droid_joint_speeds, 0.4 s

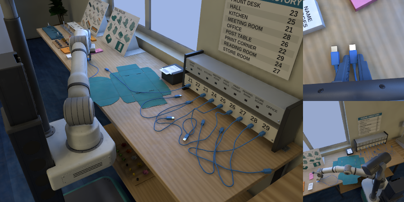R joints -68 64 42 2 50 -5, 373 774 18, 13 40 -91, 95 -31 0, 15. Torso joints 353. Base. Camera -147 -878 745, 45 71 -55, 84 -54 0

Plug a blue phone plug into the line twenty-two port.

[0.00, -0.05, 0.04, 0.00, 0.01, 0.00, 1.00, 0.000, 0.000, 0.000, 0.000]
